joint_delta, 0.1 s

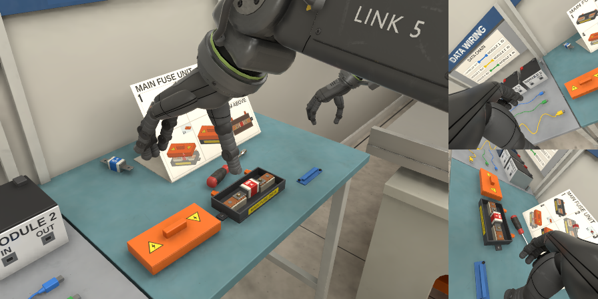R joints 42 88 -69 133 50 -38 33, 388 -274 182, 0 0 -100, 89 46 0, 48, tips 12 9 104, 18 70 105, 3 70 105, -11 70 102, -23 72 92. L joints 38 111 -23 128 94 -61 33, 399 376 425, 0 0 -100, -100 0 0, 81, tips 13 10 103, 18 -89 104, 3 -90 105, -11 -90 102, -24 -88 86. Torso joints 883. Base. Camera 201 678 648, 40 -76 -51, -89 -46 -1

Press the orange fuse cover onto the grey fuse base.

R475530480452546586405501t500499500i500500500m500500500r500500500l500500500 B500500500
